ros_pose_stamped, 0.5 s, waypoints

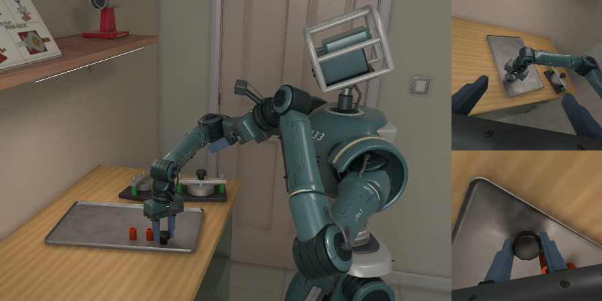R 503 -98 29, 1 1 -100, 86 51 1, 38. L 357 116 409, 48 -69 -54, -69 -68 27, 110. Base. Camera 542 1145 737, -16 -93 -33, -99 16 4
right_pose: {position: {x: 0.5033, y: -0.0984, z: 0.0286}, orientation: {x: 0.495, y: 0.869, z: 0.004, w: 0.001}}
right_gripper: {position: 0.0381}
left_pose: {position: {x: 0.3573, y: 0.1162, z: 0.4087}, orientation: {x: 0.832, y: -0.280, z: 0.383, w: 0.288}}
left_gripper: {position: 0.1100}
base: {forward: 0.0000, left: 0.0000, turn_left: 0.000}

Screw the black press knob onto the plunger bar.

right_pose: {position: {x: 0.5055, y: -0.1129, z: 0.0561}, orientation: {x: 0.478, y: 0.879, z: 0.004, w: 0.001}}
right_gripper: {position: 0.0338}
